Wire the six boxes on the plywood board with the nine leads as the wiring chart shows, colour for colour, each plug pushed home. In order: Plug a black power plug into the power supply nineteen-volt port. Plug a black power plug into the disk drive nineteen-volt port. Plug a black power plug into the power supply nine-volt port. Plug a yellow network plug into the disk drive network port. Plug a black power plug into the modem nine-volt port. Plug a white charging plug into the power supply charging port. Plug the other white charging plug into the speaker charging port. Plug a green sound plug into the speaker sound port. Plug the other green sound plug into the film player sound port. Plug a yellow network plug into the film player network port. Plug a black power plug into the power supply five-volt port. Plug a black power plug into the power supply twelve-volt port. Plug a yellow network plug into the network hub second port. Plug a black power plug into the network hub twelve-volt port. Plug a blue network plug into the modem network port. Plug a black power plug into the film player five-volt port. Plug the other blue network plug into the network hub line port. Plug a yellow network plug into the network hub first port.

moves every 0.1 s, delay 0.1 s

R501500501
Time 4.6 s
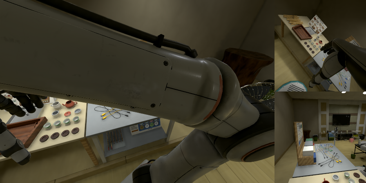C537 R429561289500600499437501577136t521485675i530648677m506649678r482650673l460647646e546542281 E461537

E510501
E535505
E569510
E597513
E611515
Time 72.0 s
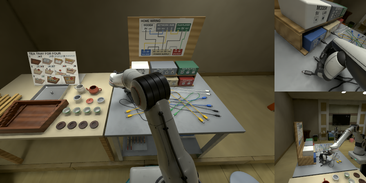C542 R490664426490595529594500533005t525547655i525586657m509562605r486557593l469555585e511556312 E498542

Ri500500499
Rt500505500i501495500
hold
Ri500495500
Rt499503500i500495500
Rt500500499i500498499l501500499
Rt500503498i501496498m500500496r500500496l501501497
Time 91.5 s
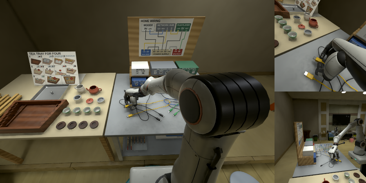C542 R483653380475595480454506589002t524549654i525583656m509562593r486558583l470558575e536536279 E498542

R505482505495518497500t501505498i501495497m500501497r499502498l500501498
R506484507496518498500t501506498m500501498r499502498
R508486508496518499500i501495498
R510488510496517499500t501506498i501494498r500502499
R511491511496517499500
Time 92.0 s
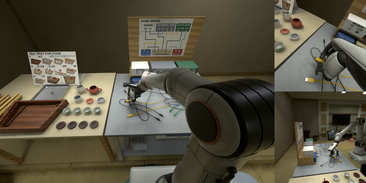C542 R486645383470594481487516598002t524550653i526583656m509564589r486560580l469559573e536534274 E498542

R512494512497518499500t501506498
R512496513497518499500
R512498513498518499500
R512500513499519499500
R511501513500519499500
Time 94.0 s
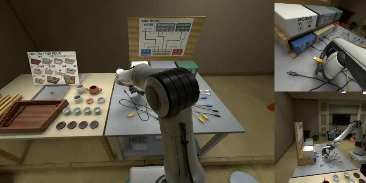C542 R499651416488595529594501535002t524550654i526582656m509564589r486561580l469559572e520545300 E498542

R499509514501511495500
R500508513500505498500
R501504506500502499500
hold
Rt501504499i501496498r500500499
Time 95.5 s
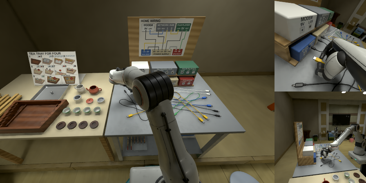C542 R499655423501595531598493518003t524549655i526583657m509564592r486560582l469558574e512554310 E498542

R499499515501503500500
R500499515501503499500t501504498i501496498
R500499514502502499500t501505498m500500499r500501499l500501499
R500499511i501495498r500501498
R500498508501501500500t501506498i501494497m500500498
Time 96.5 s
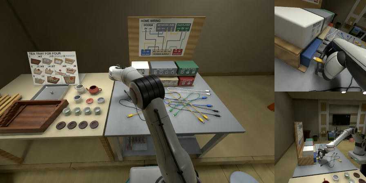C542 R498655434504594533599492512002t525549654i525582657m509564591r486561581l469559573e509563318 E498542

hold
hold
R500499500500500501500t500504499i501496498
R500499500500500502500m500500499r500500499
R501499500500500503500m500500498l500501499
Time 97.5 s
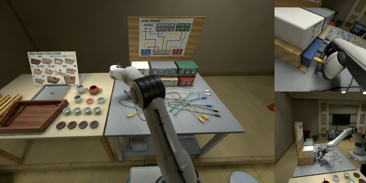C542 R498655435501594533599495512002t525550654i526582656m509564590r485561580l469559573e510563319 E498542

R501500504i502490495
R501499505
R501499505
hold
hold
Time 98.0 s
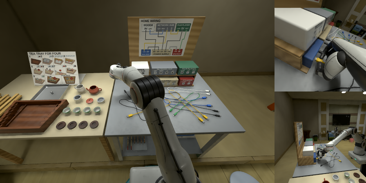C542 R498655437501594533599495512001t524550654i526582656m509564590r486561580l469559572e510564320 E498542

hold
hold
R501499501t501505498i501495498
R502499500t500501500i500499500
Rt500499500i500501500
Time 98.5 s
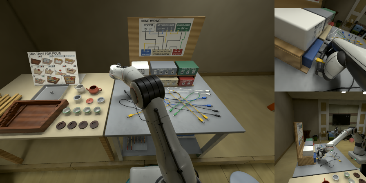C542 R498655436501594534599495512002t524550654i526582656m509564590r486561580l469559572e510563320 E498542

R502499498t500498500i500502500
R502500493499503501500t500498500i500502500
R502500488498506503500i500502500
R503501487498507504500
R503501488498507503500i499502500m500499502r500499502l500499502
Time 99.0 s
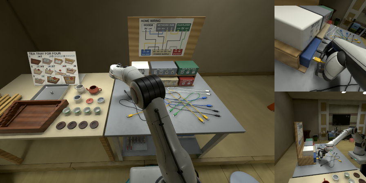C542 R498655432500595532600498505006t524547654i526585656m509564590r486561580l469559572e510562319 E498542

R502501492499504502500m500499508r500500505
Rt501500500m499499508r500498505l501497507
R501499499m499500509r500497509l501498505
Rt500503500i500498500m499500509r500497510l501498510
Rt500505500i500495500m500500507l501499507
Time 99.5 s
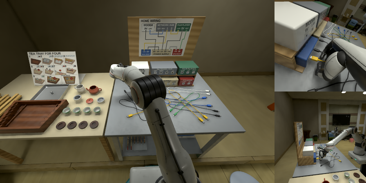C542 R498656431499595531600500502006t524547654i525587656m509562600r486558588l469556579e510562318 E498542

hold
Rt501503500i501495500
Rt500502500i500495500
Rt500502500i501495500
Rt500503500i501495500
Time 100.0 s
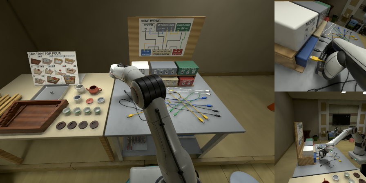C542 R498656431499595531600500502000t524553654i526580657m509562605r486557594l470555585e510562318 E498542

Rt500503500i501495500
Rt500504500i500495499
Rt500501499i500498498
Rt501504498i501495497m500500498r500500498l500501498
Rt501506497i502492496m500500495r500500496l501501496
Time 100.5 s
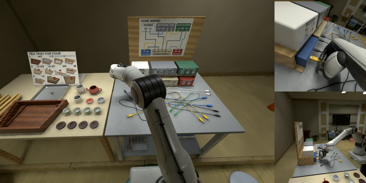C542 R498656431499595531600500502000t524554655i526577657m509562605r486557594l470555585e510562318 E498542

Rt501507497r500500496
R501499500m500500495r500500496l501501496
R501499501i501493496m500500496r500500496l501501496
R501499503t501508497i501492496m500500496r500501496
R501498504m500500496r500501496l500501497
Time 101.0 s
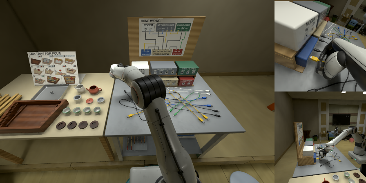C542 R498656431499595531600500502000t524555654i527576657m509562597r486557587l470557578e510562319 E498542

R501498505m500500496r500501496l500501497
R501498506m500500496r500501496l500501497
R501499506m500500496r500501496l500501497
R501499507
R501499507m500501497r499502498l500501498
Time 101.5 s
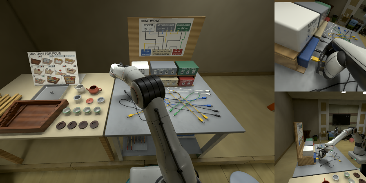C542 R498656433499595531600500502000t523555654i527576657m509562591r486559581l469559573e510564320 E498542

R501498506
R501497506500500500500
R501498505m500501500r500501499
R501498501t504504498i501496497m500500504r500500502l501499502
R501498497t503498499i499503498m500498510r500498509l501498505
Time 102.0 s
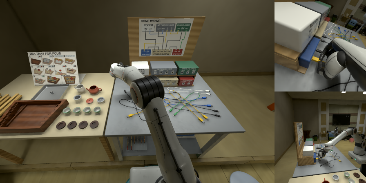C542 R498656434500595531600500501000t521555654i527576657m509564589r486560580l469560572e510565321 E498542

R501498497t503494500i499508499m500500511r500498507l502495509
R502497497t502494500i498508500m500499507r500498510l501497509
Rm500500503r500499507
Rm500500503r500499504l500500504
Rm500500503r500500502l500500502
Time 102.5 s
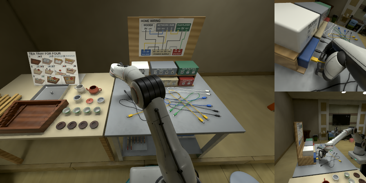C542 R499655432500595531600500502003t524549654i525585657m509562601r486557593l470555583e510563320 E498542

Rm500500503
R500498499i500499500m500500503
R501492496
R501486492
R501483482
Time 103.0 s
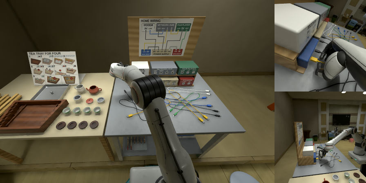C542 R499653431500595531600500501004t524548654i525585657m509562605r486557594l470555585e511561318 E498542

R501484473t500498501i500502500
R501486463500496500500
R501487456500492500500t500498500i500502500
R496486454500489500500
R489486459499487500500
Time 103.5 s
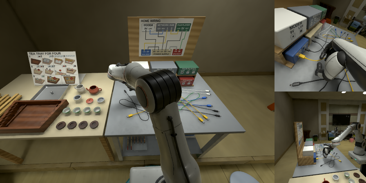C542 R499646414497595532600500510007t524546655i525587657m509562605r486557594l470555585e515550305 E498542

R477488484499486500500
R467493512499486500500
R464503527498486499500
R469512528499486500500
R480519521500488501500
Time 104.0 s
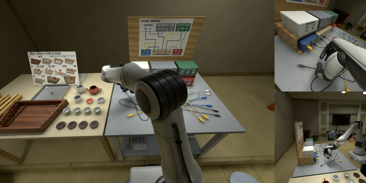C542 R483644413490595528594499535007t524546654i525587657m509562605r486557594l470555585e515546298 E498542

R491521510501491501500
R498514503
R500504500
hold
hold
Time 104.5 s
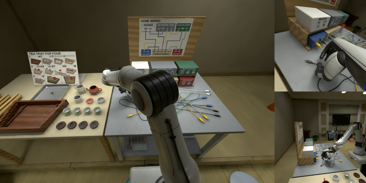C542 R479651418486595527589500545007t524546654i525587657m509562605r486557594l470555585e512549302 E498542

R498504507
R495509514
R493514516
R493515515
R495516511
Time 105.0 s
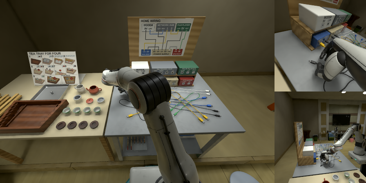C542 R476657424486595527589500545007t524546654i525587657m509562605r486557594l470555585e509555309 E498542

R497515507
R499512503
R500508500
R501504499500499500500
R501501499
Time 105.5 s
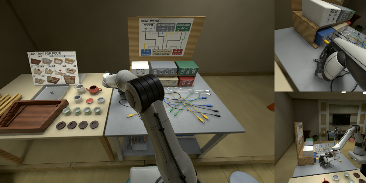C542 R475663426486595527589500545007t524546654i525587657m509562605r486557594l470555585e507558312 E498542

hold
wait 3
R501500499
hold
R500500499
R500500499
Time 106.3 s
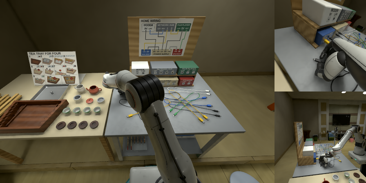C542 R475664426486595527589500546007t524546654i525587657m509562605r486557594l470555585e507558312 E498542

hold
R501500499
Rt500503501i500497500
Rt500506500i500495500
hold
Ri501495500
Rt500498500i501495500
Rt500499499i500499499r500500499l501500499
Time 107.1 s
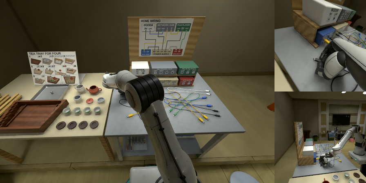C542 R475664426486595527589500546000t525551654i526582657m509562605r486557594l470555585e507558312 E498542

Rt500502499i500498498m500500496r500500496l501501497
Rt500505498i500498498m500499495l501501496
R501494500t501506498i501496498r500500496l501501496
R501487500t501504498m500500495r500500496l501501496
R502478499501502501500t500502500i500497499m500500495r500500496
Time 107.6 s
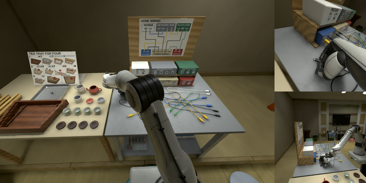C542 R475663426486595527589500546000t525552653i526581656m509561601r486557590l470556581e507558312 E498542

R503473497500505500500i500498499r500501496l500501497
R506468495500507500500m500500496r500501496l500501497
R510464492500510500500t500503499i500497499m500501496r500501496l500501497
R519463486500512500500t501504499i501496499m500501496r499501497l500501497
R526465480500513500500t501504498i501495498m500501497r499501497
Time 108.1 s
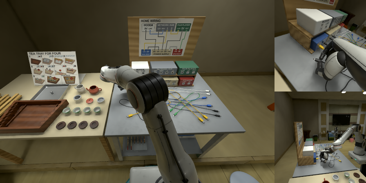C542 R478647424489595529594500534000t525551654i526581656m510562593r486558583l470558575e510553306 E498542

R533471476500514500500t501505498m500501497r499502498l500501498
R538475477499515499500t501506497i501494497m500501498r500502498
R539479493499515499500r500502498
R535483512499515499500t500507498i501493497
R523490525499513499500
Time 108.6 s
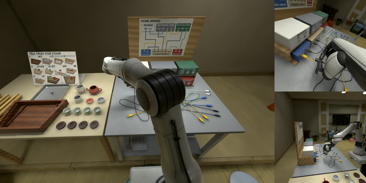C542 R495633416496595532599501511000t525552654i526580656m510563590r486560580l469559573e516547301 E498542

R512495531499511499500
R505498528500507499500
R502499521
R502499511501501500500
hold
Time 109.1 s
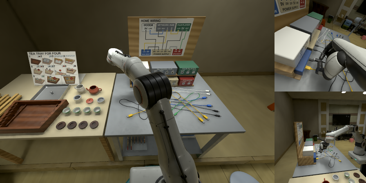C542 R501631430502595530600500495000t524552654i526580657m510563590r486561580l469559573e512559316 E498542

hold
Rt501504498i501495498m500501499
R500498500t501502499i501497499m499500500
R500498506m500500501r500500501l501500501
R500498512499500500500m500499502
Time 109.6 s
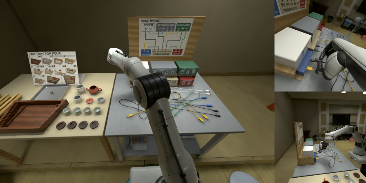C542 R501631431502595531600500495000t525552654i526581657m509564589r486561580l469559573e512559317 E498542

R500499516499501500500i500497498m500499502r500499502l501499502
R500498517499501500500t500504499i500496498m500500501
R500498515t500504498i500495497r500500499l500500499
R500498511t500505498i501495497m500501499
R500499508500500501500t501506497i501494497m500501498r499501498
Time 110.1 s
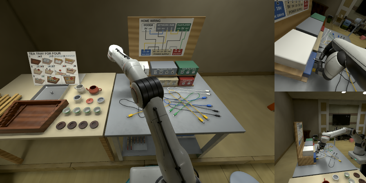C542 R500630438502596529600499493000t525552654i526581657m509563591r486560582l469558574e510568324 E498542

R501499506t501505498i501495498
R502499504t501502499i501497499
R501498503501500500500m500499501l501500501
Rm500499502r500500501
hold
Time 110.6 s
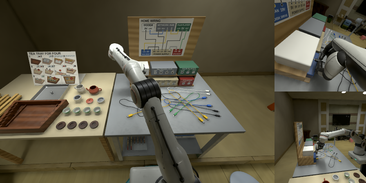C542 R500630442502596529600500493000t525551654i526581657m509564590r485561580l469559573e509573327 E498542

Rt500503499m500500502r500500501l501499501
Rt500504499i500496498m500501500
Rt501506498i501494497m500500499r500500499
R501499500t501508497i501492496l500501499
Rt501505498i501494497m500500499r500501498
R501499501t501507497i501493496m500500499l500501499
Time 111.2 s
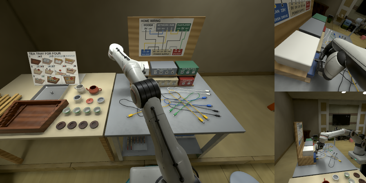C542 R500630442502596529600500493000t524552654i526580657m509563590r486560581l469559573e509573327 E498542

R501499502t502508497i502491496
R501499503t502509496i502490495
R501499503t502511495i502489494
R500499504t503512494i502487493
R501499505t503513494m500501499
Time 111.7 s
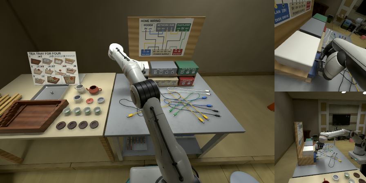C542 R500630443502596529600500493000t523553654i526580656m509563590r486561580l469559573e509575329 E498542

R501500505
R501500506
R501500506
R502500505
R501499503
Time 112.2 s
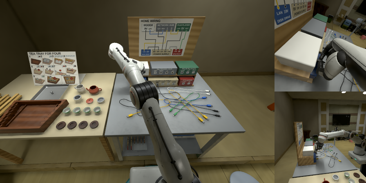C542 R499630445502596529600500493000t522553653i526581657m509564589r486561580l469559573e508578331 E498542

hold
R501499501
hold
hold
R501500500t506512495
R501500498t505511495i502488493
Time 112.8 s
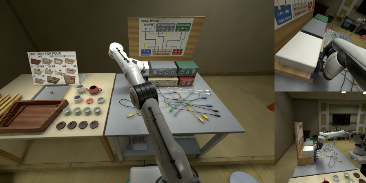C542 R499630446502596529600500493000t522553653i526581657m509564589r486561580l469559573e508579331 E498542

Rt502505498i501494497
R501499500t499500500i500501500
Rt499499500
R501498500t500498500i500502500
Rt501498500i500502500
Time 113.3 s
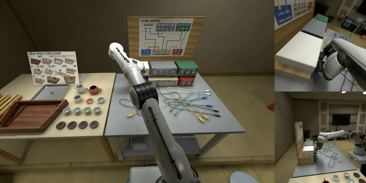C542 R499630446502596529600500493001t522551654i526582657m509564589r486561580l469559573e508579331 E498542

hold
Rt500499500
Rt501499500m500498507r500498505l500500503
Ri500501500m500499508r500499506l501497507
R501494497t501499501m500499508r500495507l501498504
R501487494m499500508r500496506l501498506
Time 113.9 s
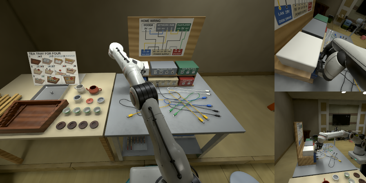C542 R499629446502596529600500493003t524549654i526585657m509563597r486559586l469557578e508579331 E498542

R501485486m500500503r500498505l501499506
R502490475m500500503r500500503
R502496465m500500503r500501502
R502500458r500501502
R501503452m500500503r500501502l500499501
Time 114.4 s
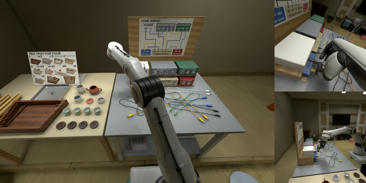C542 R500626434502596530600500494004t524549655i526585657m509562603r486556592l470556584e510565322 E498542

R501504447m500500502
R502505446r500500501
R502505448l501500500
R502505453m500500501
R502503461
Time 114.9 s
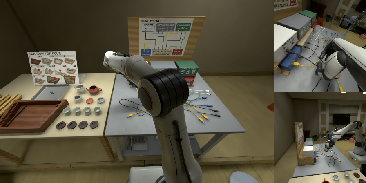C542 R501629405501595531600500494004t524549655i526585657m509562605r486557594l470555585e518544297 E498542

R502502469
R501502476
R501501485
hold
hold
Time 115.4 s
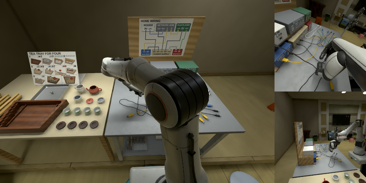C542 R501630394502595530600500493004t524549655i526585657m509562605r486557594l470555585e521541290 E498542

R501500500
hold
B500497500
B500487500
B500474499
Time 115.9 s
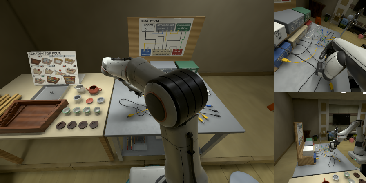C542 R501630395502596529600499493004t524549655i526585657m509562605r486557594l470555585e521541290 E498542

B501461498
B501450498
B501443499
B501439498
B501440498
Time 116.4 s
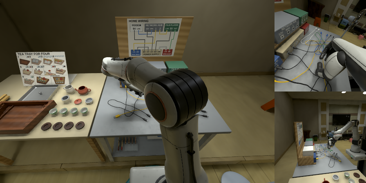C542 R501630395502596529600500493004t524549655i526585657m509562605r486557594l470555585e517541290 E498542

B500443498
B500449498
B501458499
B501470499
B500484499
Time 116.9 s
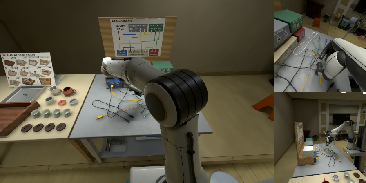C542 R501630395502596529600500493004t524549655i526585657m509562605r486557594l470555585e520541290 E498542

hold
hold
hold
R501499499
hold
